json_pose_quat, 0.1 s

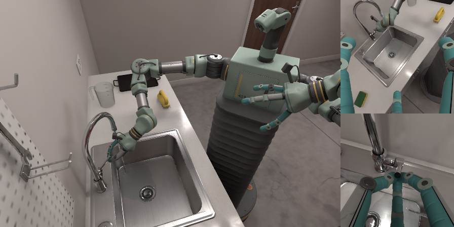R 596 -479 113, 69 -42 -59, -69 -64 -35, 0, tips 0 -7 147, 5 5 147, -7 4 148. L 370 27 465, 5 -81 -58, -96 -20 20, 142, tips 0 82 147, 71 -41 147, -71 -41 147. Camera 947 22 883, -65 -36 -67, -48 88 0
{"right": {"position": [0.596, -0.479, 0.113], "rotation": [0.024, 0.782, -0.426, 0.453], "gripper": 0.000, "thumb": [0.000, -0.007, 0.147], "index": [0.005, 0.005, 0.147], "middle": [-0.007, 0.004, 0.148]}, "left": {"position": [0.370, 0.027, 0.465], "rotation": [0.350, 0.718, -0.524, 0.294], "gripper": 0.142, "thumb": [0.000, 0.082, 0.147], "index": [0.071, -0.041, 0.147], "middle": [-0.071, -0.041, 0.147]}}

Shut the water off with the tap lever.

{"right": {"position": [0.608, -0.489, 0.127], "rotation": [0.026, 0.763, -0.502, 0.406], "thumb": [0.000, 0.002, 0.142], "index": [-0.005, -0.003, 0.139], "middle": [0.006, -0.003, 0.139]}, "left": {"rotation": [0.350, 0.718, -0.525, 0.294]}}
